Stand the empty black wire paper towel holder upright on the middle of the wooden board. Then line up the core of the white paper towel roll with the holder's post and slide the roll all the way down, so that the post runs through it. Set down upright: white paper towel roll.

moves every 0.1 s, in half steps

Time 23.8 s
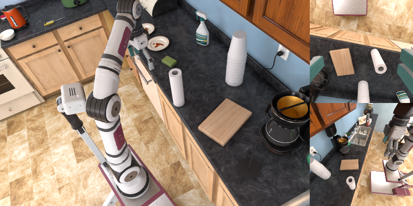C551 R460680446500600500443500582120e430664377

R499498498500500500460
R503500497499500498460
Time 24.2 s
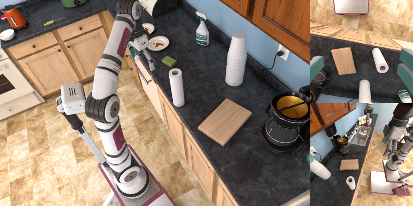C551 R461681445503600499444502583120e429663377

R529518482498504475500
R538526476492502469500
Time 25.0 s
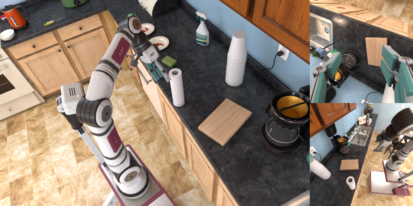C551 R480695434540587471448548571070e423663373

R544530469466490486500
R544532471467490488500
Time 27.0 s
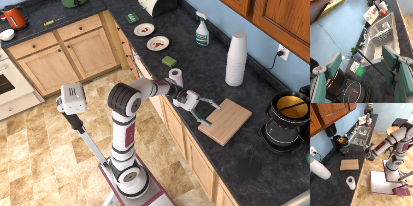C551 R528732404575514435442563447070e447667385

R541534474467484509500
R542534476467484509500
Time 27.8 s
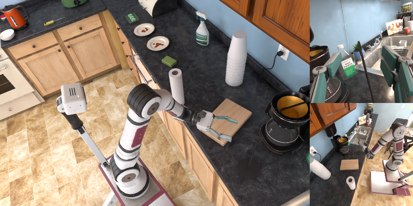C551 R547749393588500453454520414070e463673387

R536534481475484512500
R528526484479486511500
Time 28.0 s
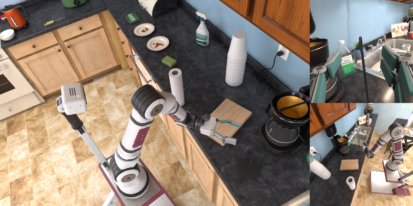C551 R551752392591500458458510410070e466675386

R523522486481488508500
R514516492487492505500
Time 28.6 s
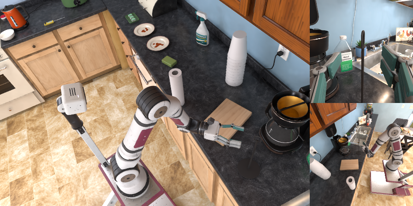C551 R554756390593500463463500407070e470677386

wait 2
R497496499
hold
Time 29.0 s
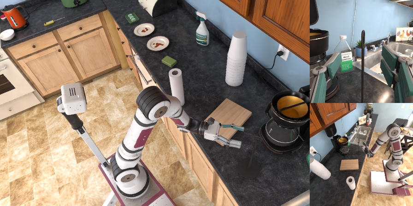C551 R554756390593500463463500407070e470677386

R497494497
hold
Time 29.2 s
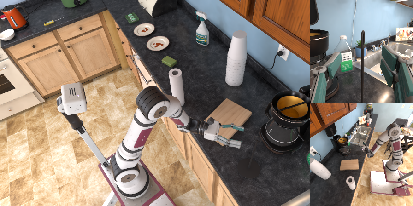C551 R554756390593500463463500407070e470676386

R497494499
hold
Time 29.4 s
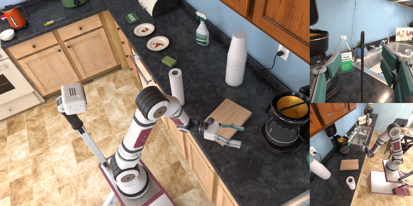C551 R554756390593500463463500407070e470676386

hold
R503506497
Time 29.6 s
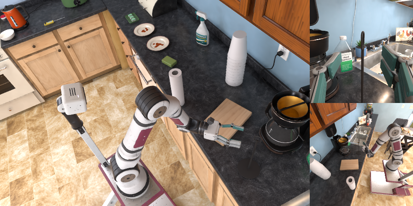C551 R554756390593500463463500407070e470676386

R510516494
R520530490
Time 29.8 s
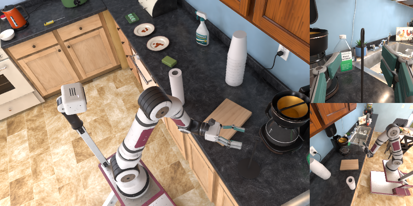C551 R555758389593500463463500407070e472677386

R529544486
R540558481
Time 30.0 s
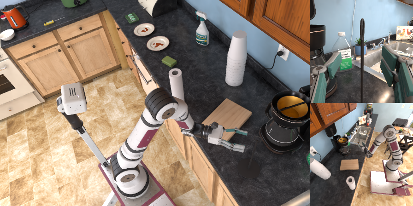C551 R559764388593500463463500407070e477681387

R546564479
R548564476e568554498
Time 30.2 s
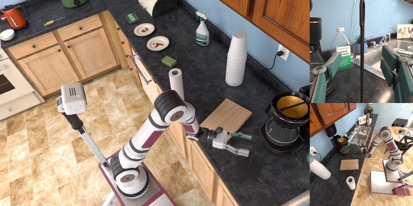C551 R564772385593500463463500407070e485687388

R547558478501498502500e559550491
R542544481
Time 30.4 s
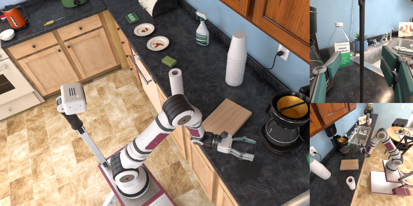C551 R570778383593500463463500407070e491693387

R536532483
R525520488
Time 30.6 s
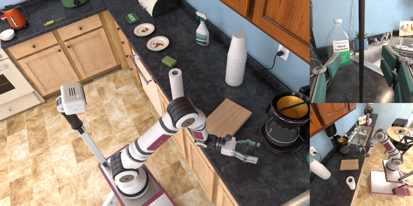C551 R573781381593500463463500407070e495696387

R515510494
R506502498
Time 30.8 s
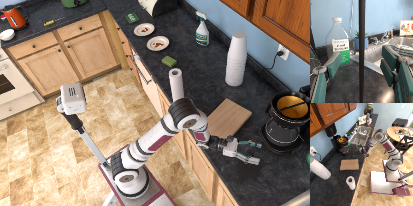C551 R575782381593500464464500407070e496698387

hold
hold
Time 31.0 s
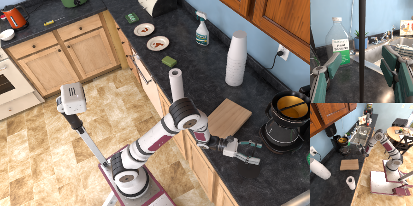C551 R575782381593501464464500407070e497698387

R497496499500500500460
R497496499500500500460
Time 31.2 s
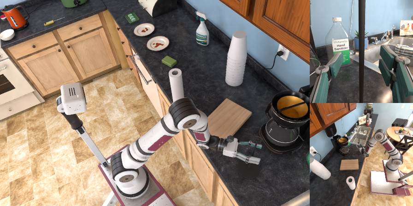C551 R575782381593501464464500407055e497698387

R497498499500500500460
R499498498500500500460
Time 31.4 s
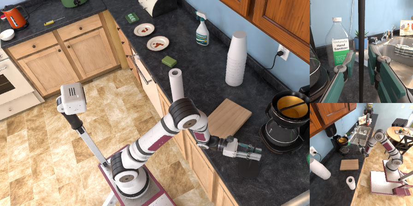C551 R575782381593501464464500407021e497698386

R500496500500500500476
hold
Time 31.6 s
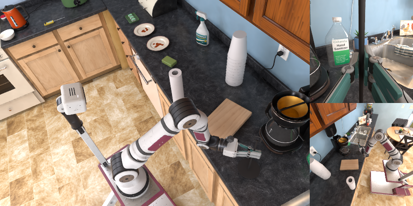C551 R575782381593501464464500407005e497698386

R498496501
hold
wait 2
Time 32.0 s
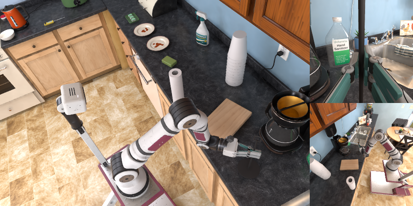C551 R575782381593501464464500407005e497698387

R497484499
R498470501
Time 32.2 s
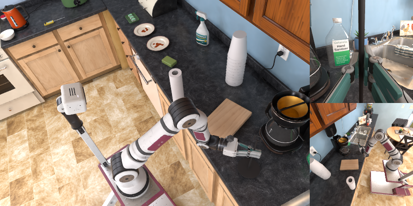C551 R575781381593501464464500407005e496697386

R496450506
R496436517
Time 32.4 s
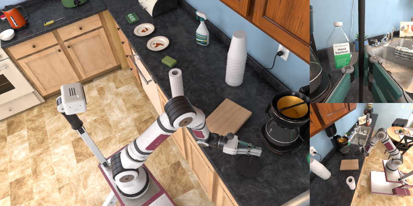C551 R574775382593501463463500407005e493694386

R490436534501496497500
R487446553501494497500
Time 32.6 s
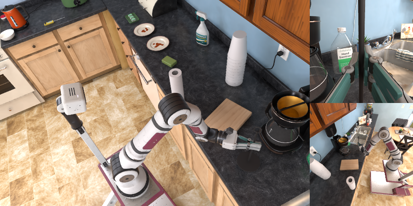C551 R574769386594500465465500406005e488689386

R484462571500490500500e472480511
R483476585500486500500
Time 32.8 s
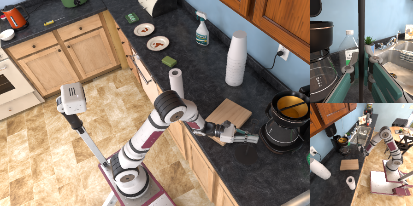C551 R572766394595501469469500405005e485686387

R480488594499482498500
R479494602499480498500
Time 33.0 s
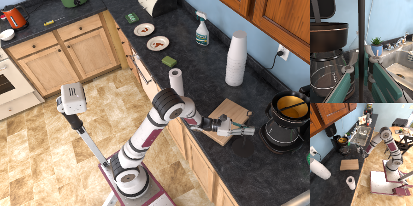C551 R570765405597500475475500403005e483686390

R478498604500480500500
R477498602500482500500
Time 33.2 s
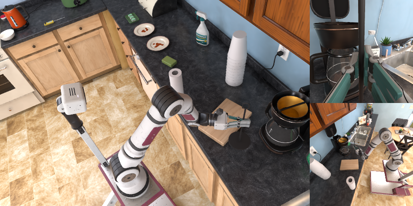C551 R568765416598500482482500402005e482687394

R477496602500482500500e497510529
R480496603500480500500e498510527
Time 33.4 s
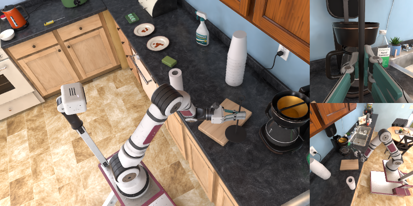C551 R566765428599500489489500401005e482688398

R481496601502480499500e496512532
R478498600500482500500e497514534
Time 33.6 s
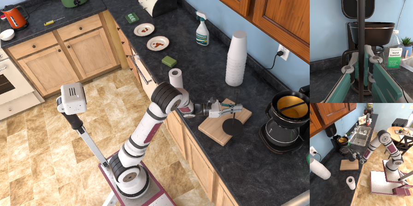C551 R564765439600500496496501400005e481689401

R479502591500488500500e500516532
R479506582500492500500e505524534
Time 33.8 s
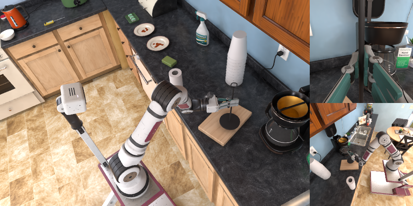C551 R562766449600500500500500400005e481691405

R486516566e508528536
R490520545
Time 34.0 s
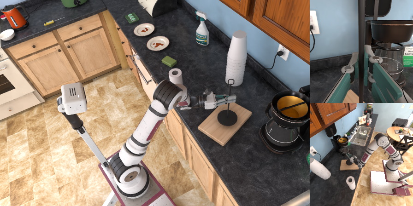C551 R560769456600500500500500400005e482694409

R494520522
R497514508
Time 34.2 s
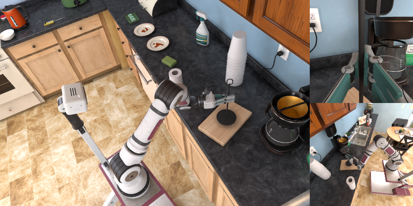C551 R560771458600500501501500400005e483697412

R500504500
R499500498
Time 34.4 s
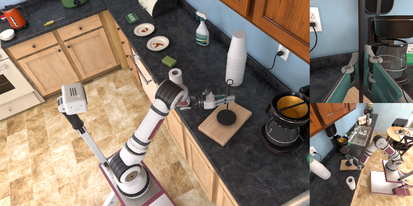C551 R560772458600500501501500400005e484697412

hold
hold
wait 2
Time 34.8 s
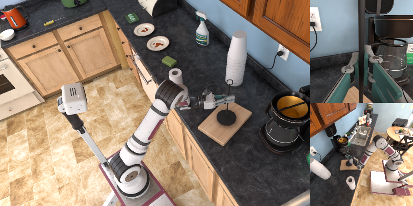C551 R560772458600500501501500400005e484698412

hold
R501496497
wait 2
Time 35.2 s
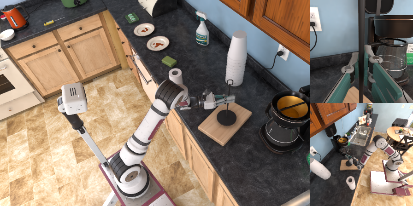C551 R560772458600500501501500400005e484698412

hold
R497498497
R494500496
